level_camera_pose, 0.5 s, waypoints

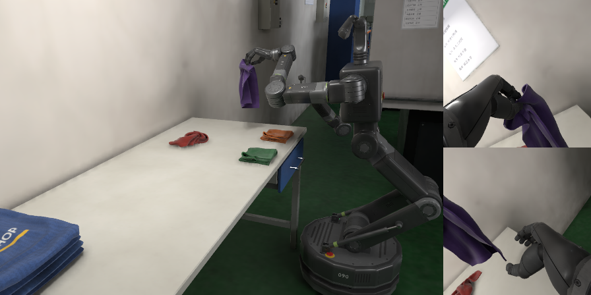R 264 441 2035, -94 28 -19, -19 0 98, 56, tips 15 11 124, 21 82 125, 4 82 125, -13 83 122, -27 85 109. L 143 233 2013, -69 67 27, 63 74 -25, 0, tips 15 -41 124, 22 -55 127, 3 -57 125, -12 -49 121, -28 -50 109. Base. Camera 1405, -1 33 94, 100 3 0
R566610759406528481481500598056t500500500i500500500m500500500r500500500l500500500 L536558753431567527563574475000t500500500i500500500m500500500r500500500l500500500 B500500500

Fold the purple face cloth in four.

R566610756404526490489500599056 L536558755430567525563574478000t506462477i497527487m501510495
